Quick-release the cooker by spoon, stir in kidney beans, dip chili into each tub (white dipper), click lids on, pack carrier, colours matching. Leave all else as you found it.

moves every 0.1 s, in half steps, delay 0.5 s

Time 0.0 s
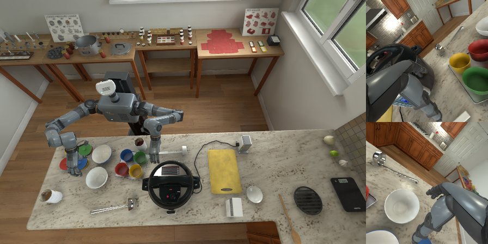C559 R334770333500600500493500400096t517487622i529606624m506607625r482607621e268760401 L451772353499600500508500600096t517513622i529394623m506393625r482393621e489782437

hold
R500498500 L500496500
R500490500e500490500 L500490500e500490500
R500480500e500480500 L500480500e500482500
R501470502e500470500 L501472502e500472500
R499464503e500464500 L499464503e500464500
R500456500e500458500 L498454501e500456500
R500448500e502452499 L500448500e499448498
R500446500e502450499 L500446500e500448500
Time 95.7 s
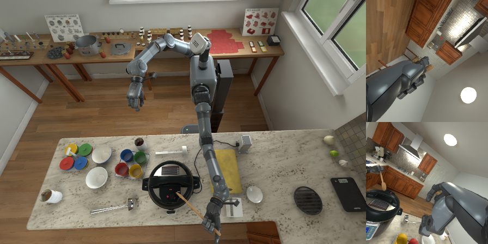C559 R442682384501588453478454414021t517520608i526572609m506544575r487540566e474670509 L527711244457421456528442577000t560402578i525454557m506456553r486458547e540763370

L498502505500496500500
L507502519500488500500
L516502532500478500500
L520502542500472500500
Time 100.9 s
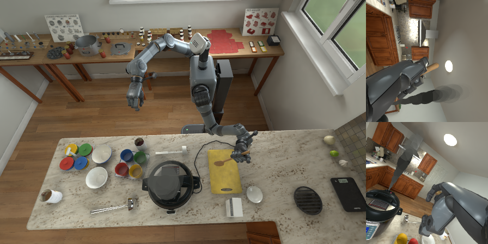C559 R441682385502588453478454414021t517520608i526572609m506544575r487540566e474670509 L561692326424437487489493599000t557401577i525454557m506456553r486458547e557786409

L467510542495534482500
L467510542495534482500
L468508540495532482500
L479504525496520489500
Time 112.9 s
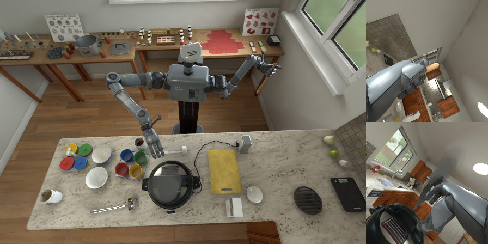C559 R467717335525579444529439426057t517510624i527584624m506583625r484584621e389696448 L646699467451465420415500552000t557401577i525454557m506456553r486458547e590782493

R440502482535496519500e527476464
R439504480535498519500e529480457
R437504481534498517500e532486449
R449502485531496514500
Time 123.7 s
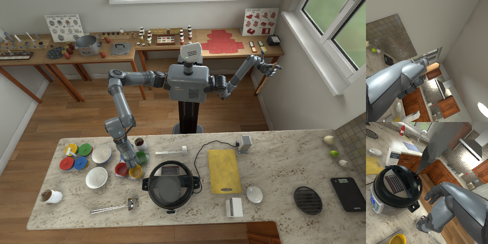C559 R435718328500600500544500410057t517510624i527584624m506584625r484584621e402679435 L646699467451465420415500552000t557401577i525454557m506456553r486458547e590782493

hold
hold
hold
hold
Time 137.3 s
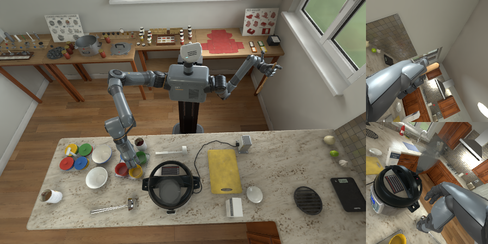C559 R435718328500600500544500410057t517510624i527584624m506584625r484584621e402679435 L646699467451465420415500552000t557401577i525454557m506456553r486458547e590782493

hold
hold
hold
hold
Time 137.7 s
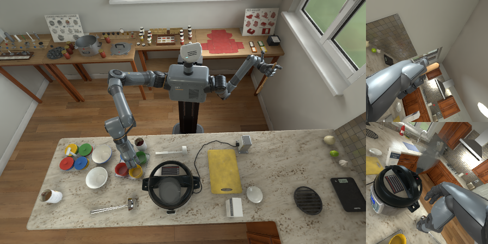C559 R435718328500600500544500410057t517510624i527584624m506584625r484584621e402679435 L646699467451465420415500552000t557401577i525454557m506456553r486458547e590782493

hold
hold
hold
hold
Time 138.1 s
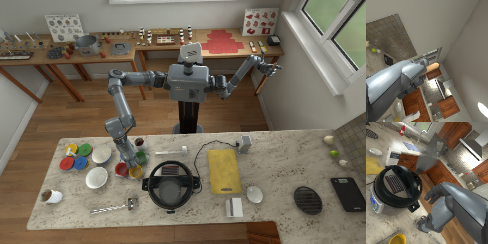C559 R435718328500600500544500410057t517510624i527584624m506584625r484584621e402679435 L646699467451465420415500552000t557401577i525454557m506456553r486458547e590782493

hold
hold
hold
hold
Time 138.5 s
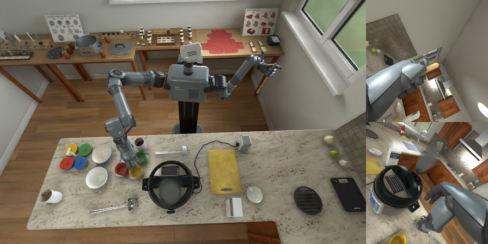C559 R435718328500600500544500410057t517510624i527584624m506584625r484584621e402679435 L646699467451465420415500552000t557401577i525454557m506456553r486458547e590782493

hold
hold
hold
hold
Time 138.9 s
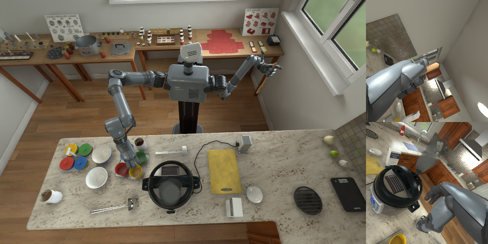C559 R435718328500600500544500410057t517510624i527584624m506584625r484584621e402679435 L646699467451465420415500552000t557401577i525454557m506456553r486458547e590782493

hold
hold
hold
hold
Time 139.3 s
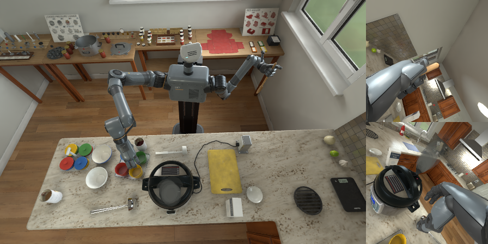C559 R435718328500600500544500410057t517510624i527584624m506584625r484584621e402679435 L646699467451465420415500552000t557401577i525454557m506456553r486458547e590782493

hold
hold
hold
hold
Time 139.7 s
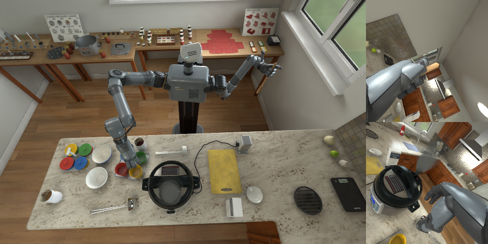C559 R435718328500600500544500410057t517510624i527584624m506584625r484584621e402679435 L646699467451465420415500552000t557401577i525454557m506456553r486458547e590782493

hold
hold
hold
hold
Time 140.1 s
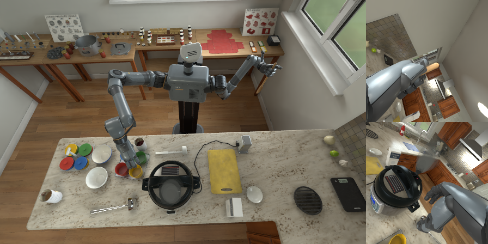C559 R435718328500600500544500410057t517510624i527584624m506584625r484584621e402679435 L646699467451465420415500552000t557401577i525454557m506456553r486458547e590782493

hold
hold
hold
hold
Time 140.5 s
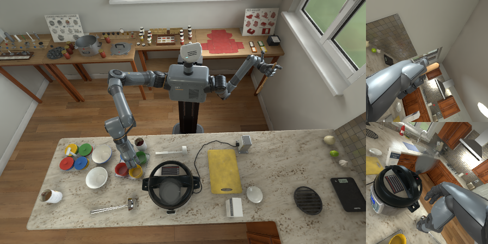C559 R435718328500600500544500410057t517510624i527584624m506584625r484584621e402679435 L646699467451465420415500552000t557401577i525454557m506456553r486458547e590782493

hold
hold
hold
hold
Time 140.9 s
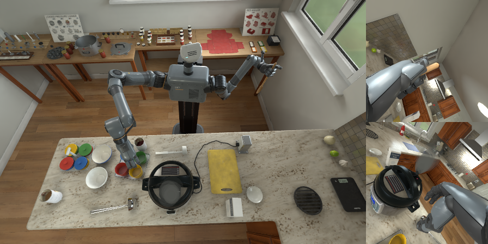C559 R435718328500600500544500410057t517510624i527584624m506584625r484584621e402679435 L646699467451465420415500552000t557401577i525454557m506456553r486458547e590782493

hold
hold
hold
hold
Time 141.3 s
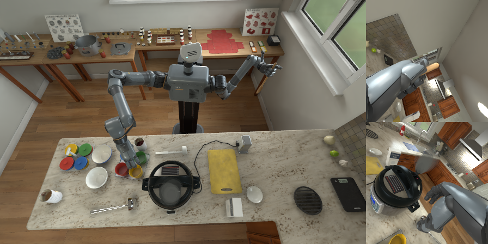C559 R435718328500600500544500410057t517510624i527584624m506584625r484584621e402679435 L646699467451465420415500552000t557401577i525454557m506456553r486458547e590782493

hold
hold
hold
hold
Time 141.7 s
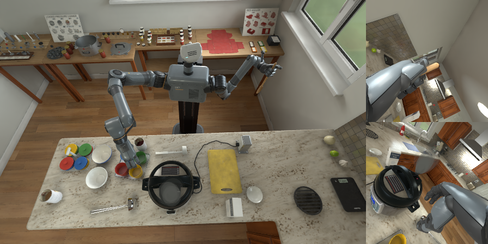C559 R435718328500600500544500410057t517510624i527584624m506584625r484584621e402679435 L646699467451465420415500552000t557401577i525454557m506456553r486458547e590782493

hold
hold
hold
hold
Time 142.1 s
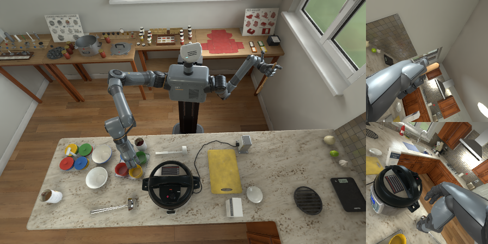C559 R435718328500600500544500410057t517510624i527584624m506584625r484584621e402679435 L646699467451465420415500552000t557401577i525454557m506456553r486458547e590782493

hold
hold
hold
R538508481499510498500
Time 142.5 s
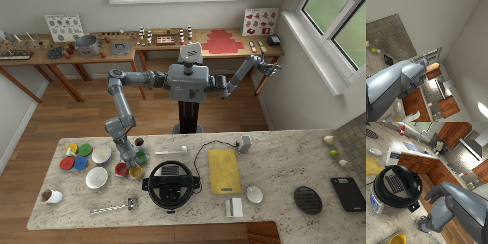C559 R435718328500600500544500410057t517510624i527584624m506584625r484584621e402679435 L646699467451465420415500552000t557401577i525454557m506456553r486458547e590782493

R574516463499520498500
R594520454500522500500
R594520454500522500500e556482451
R592520455500524500500e563482451
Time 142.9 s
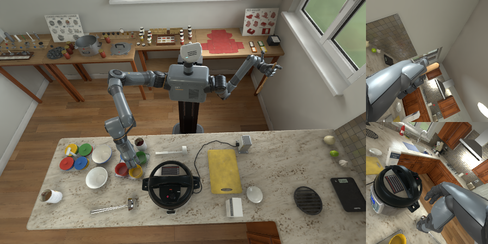C559 R435718328500600500544500410057t517510624i527584624m506584625r484584621e402679435 L646699467451465420415500552000t557401577i525454557m506456553r486458547e590782493

R588518456498524501500e567488451
R586520457497522499500e573494451
R587520459499522498500
R589520458500522500500
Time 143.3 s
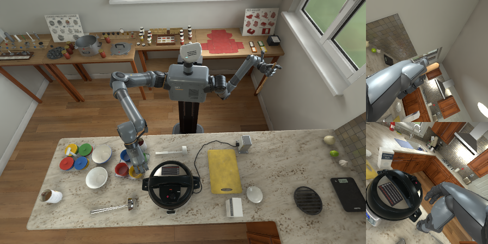C559 R450721321500600500532500405057t517510624i527584624m506584625r484584621e408677429 L646699467451465420415500552000t557401577i525454557m506456553r486458547e590782493

R585518459498522501500
R552512474497514499500
R516504492
hold
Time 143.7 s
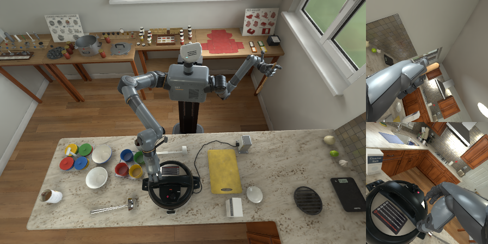C559 R468726311500600500515500401057t517510624i527584624m506584625r484584621e423674418 L646699467451465420415500552000t557401577i525454557m506456553r486458547e590782493

hold
hold
hold
R504500499
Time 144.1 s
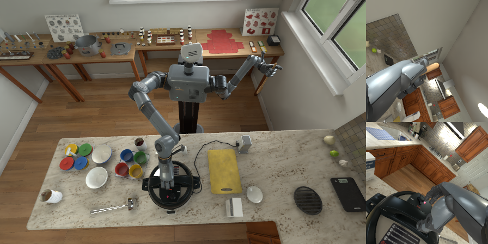C559 R483729304500600500502500400057t517510624i527584624m506584625r484584621e439677409 L647699467451465420415499552000t557401577i525454557m506456553r486458547e590782493

hold
R500498500
hold
hold
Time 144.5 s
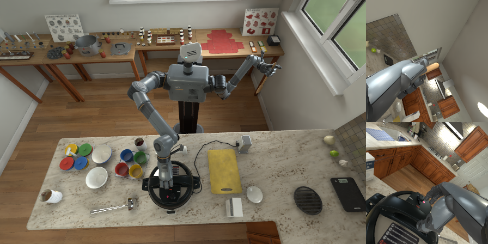C559 R482729304501600500502500400057t517510624i527584624m506584625r484584621e438677409 L645699467451465420415500552000t557401577i525454557m506456553r486458547e590782493

hold
R500522500
R498542501e499504496
R498550501
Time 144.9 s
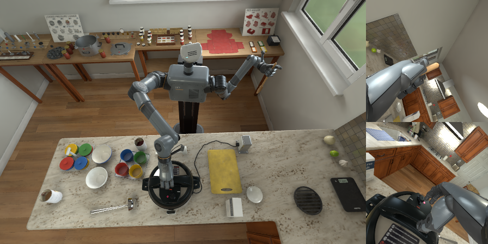C559 R482728304500600500502500400057t517510624i527584624m506584625r484584621e439677409 L646699467451465420415500552000t557401577i525454557m506456553r486458547e590782493

R500546500
R498550501
R500546500
R500528500
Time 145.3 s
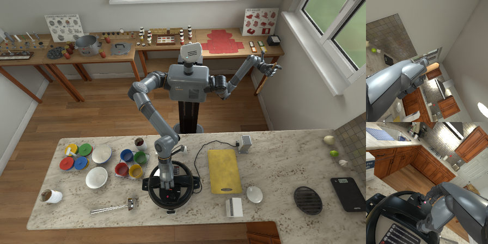C559 R482732304500600500502500400057t517510624i527584624m506584625r484584621e438677409 L646699467451465420415499552000t557401577i525454557m506456553r486458547e590782493

hold
R498500501
Rt500502500i500496501m500497500r500497500
Rt500504500i499494501m500495500r500495500
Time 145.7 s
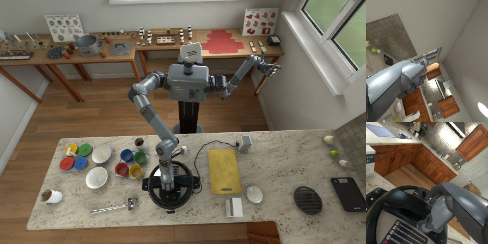C559 R482742304500600500502500400057t517510624i527584624m506584625r484584621e438680408 L646699467451465420415500552000t557401577i525454557m506456553r486458547e590782493

Rt500504500m500495500
Rt500504500i500495500m500495500r500495500
Rt500504500i499494500m500495500r500495500
Rt500504500i499494500m500495500r500495500
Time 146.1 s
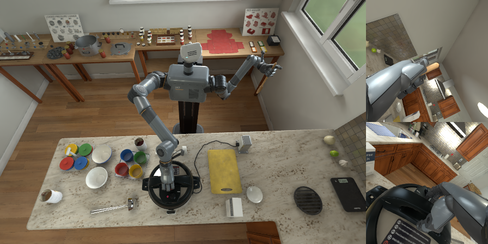C559 R482744304500600500502500400057t517510624i527583624m506584625r484584621e437681407 L646699467451465420415500552000t557401577i525454557m506456553r486458547e590782493

Rt500504500i499493500m500495500r500494500
Rt500504500i499493500m500495500r501494500
Rt500505500i499493500m500495500r501494500
Rt500505500i499493500m500495500r501494500
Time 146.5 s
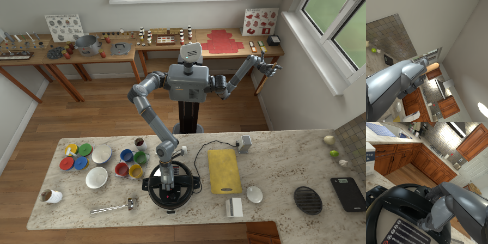C559 R482744304500600500502500400046t517514624i526576625m506578625r485578621e437681407 L646699467451465420415500552000t557401577i525454557m506456553r486458547e590782493

Rt500505500i500498499m500495500r500499499
Rt500505500m500495500r500500499
Rt500501500m500495500
Rm500495500
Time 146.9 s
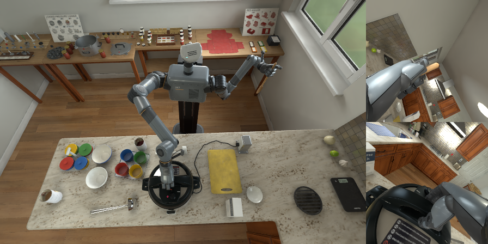C559 R482744304500600500502500400034t517519624i525568625m506571625r485571621e437681407 L646699467451465420415500552000t557401577i525454557m506456553r486458547e590782493

Rt500509498i500495499m500498499
Rt502523493i499487496m500495497r500497499
Rt504535487i498481494m500492496r500496499
Rt504536485i498480493m500491496r500495499
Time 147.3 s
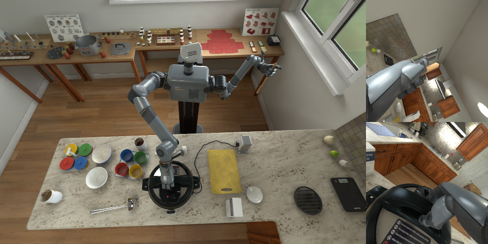C559 R482745304500600500502500400025t517524624i525566625m506565625r485570621e437681407 L646699467451465420415500552000t557401577i525454557m506456553r486458547e590782493

Ri498480492m500491496r500495499
Rt504532487m500492497r500495499
Rr500495499
Rr500495499
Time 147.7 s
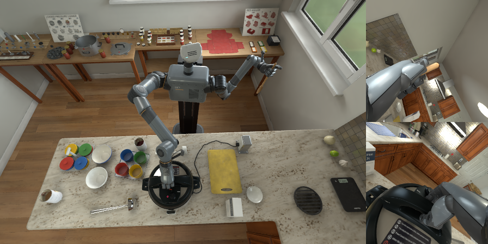C559 R482745304500600500502500400020t517527623i525564624m506563624r485569621e437681407 L646699467451465420415500552000t557401577i525454557m506456553r486458547e590782493

hold
R499490498498496501500
R499490498498486501500
R499490498498476501500
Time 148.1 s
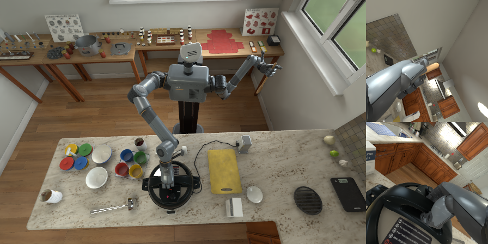C559 R482745305500600500502500400015t516530622i525563624m506560623r486568620e437681407 L646699467451465420415500552000t557401577i525454557m506456553r486458547e590782493

R497490499498470501500
R499490498498468501500i498480493m500495498r500496499e484510502
R500490500497468499500e485510499
R500490500497466499500
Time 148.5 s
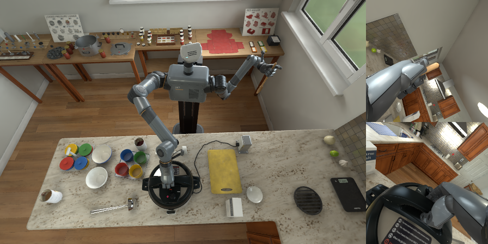C559 R482745305500600501504501400015t517530622i525563624m506560623r486567620e437681407 L646699467451465420415500552000t557401577i525454557m506456553r486458547e590782493

R501490502498466501500t498531487i498477492m500497499
R501490502498466501500
R500492500498466501500
R498492501499466498500t497531486m500497498r500499500
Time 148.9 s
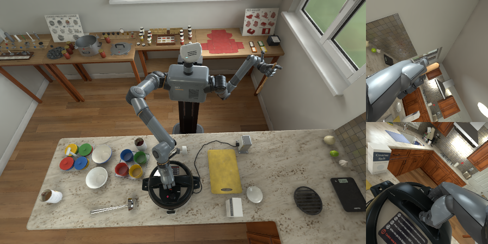C559 R482746305500600501523501403014t521531622i525565624m506558623r486563620e434684407 L646699467451465420415500552000t557401577i525454557m506456553r486458547e590782493

R498492501500466500500
R498492501498466501500t497530487r500498500
R497490499498472501500
R497486497500478500500t502530487i498480492r500495498
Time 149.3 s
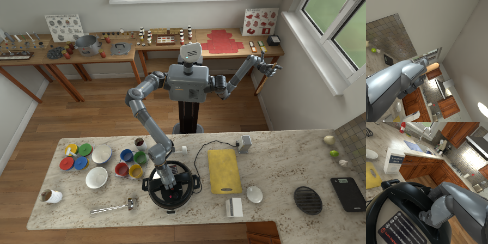C559 R482745305500600500544500410014t522531622i525565624m506558623r486562620e431687406 L646699467451465420415500552000t557401577i525454557m506456553r486458547e590782493

R497478497
R499472498
R501476502
hold
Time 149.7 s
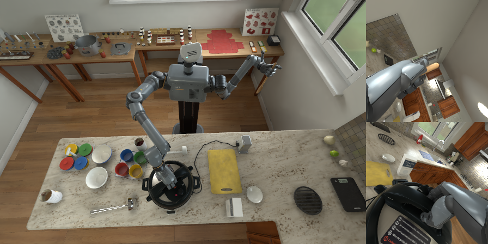C559 R482745306500600500564500423013t516531622i525563624m506559623r486565621e430693404 L646699467451465420415500552000t557401577i525454557m506456553r486458547e590782493

R502480506
R501482504t506529488
R501486502497498499500
Re501494502
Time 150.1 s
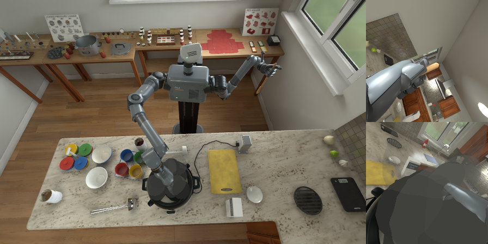C559 R481743304500600501569501428012t514532622i525563623m506559623r486566621e431695403 L646699466451466420415499552000t557401577i525454557m506456553r486458547e590782493

hold
hold
R502490506
Rt507529488m500496499
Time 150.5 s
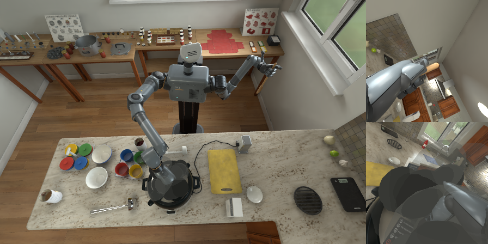C559 R482741305500600500570501428013t514532622i525563623m506559623r486566621e431694403 L646699467451465420415499552000t557401577i525454557m506456553r486458547e590782493

R500478504
R500458504
R519450510497502499500
R549462522
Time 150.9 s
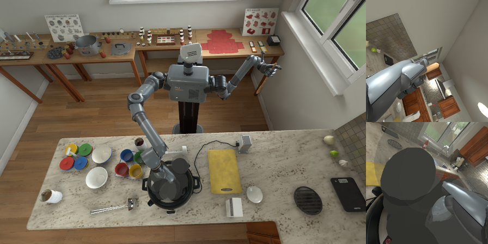C559 R481741305500600500570500429013t514532622i525563623m506559623r486566620e432694404 L646699467451466420415499552000t557401577i525454557m506456553r486458547e590782493

R576478531498502501500e516474503
R591488536e522472502
R595490537497502499500e526472501
R595492537e530478499
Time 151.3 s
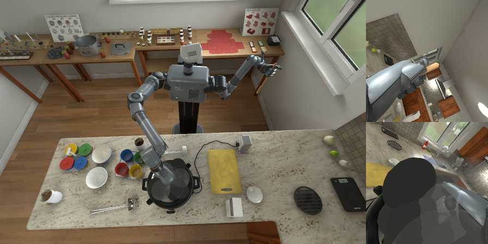C559 R482737305500600500570500428013t516532622i525563623m506559623r486565620e432693404 L646699466451466420415499552000t557401577i525454557m506456553r486458547e590782493

R593492536497502499500e537480497
R593494536e544480498
R594494535497502499500e550484496
R596494532e554490495
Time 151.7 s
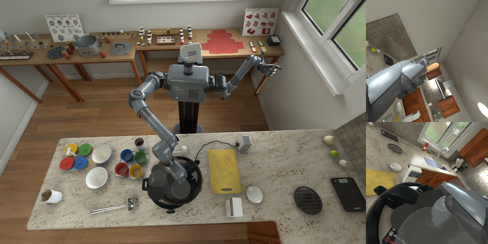C559 R498735311500600500569500427013t516532622i525563623m506559623r486564620e435688404 L646699467451465420415499552000t557401577i525454557m506456553r486458547e590782493

R595498530499502498500e558494495
R595500530e563496497
R592502529e566500499
R590504528e568504500
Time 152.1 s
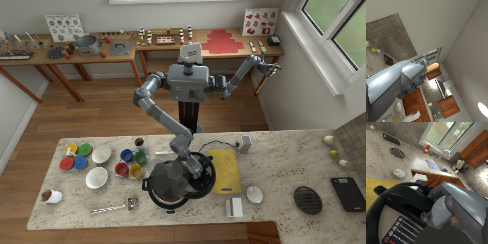C559 R518735317500600500568500426013t516532622i525563623m506559623r486564620e443684404 L646699467451465420415499552000t557401577i525454557m506456553r486458547e590782493

R585512528e565510501
R579524528e560516501
R570536527497498499500e554518501
R562544523e549524501
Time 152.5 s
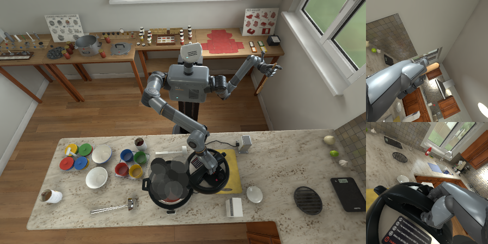C559 R539737323500600501567500425013t516532622i525563624m506559623r486564620e456683403 L646699467451465420415499552000t557401577i525454557m506456553r486458547e590782493

R554556524e545526500
R548566525497498499500e540530500
R543572524e539534500
R541578523497498499500e537542501
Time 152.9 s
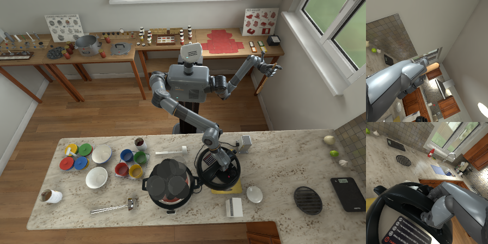C559 R557742328500600500567500426013t516532622i525563623m506559623r486564620e470685403 L646699467451465420415499552000t557401577i525454557m506456553r486458547e590782493

R534578521t506529488m500497499r500494498e528554496
R525574516499498498500e516562492
R514568510e505564492
R505564507e502568495 Le496498500
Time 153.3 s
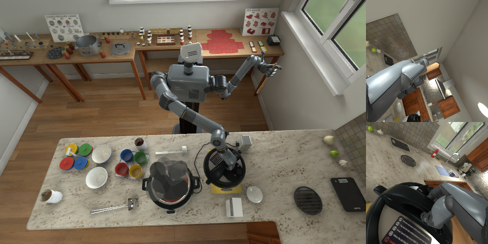C559 R569757333500600500568500426013t516532622i525563623m506559623r486564620e480692404 L646699467451465420415499552000t557401577i525454557m506456553r486458547e590782493

R500566504e501570497 Le499500503
R499562503e502566499
R499546503e503550501
R499518503e503526503 Le499500498
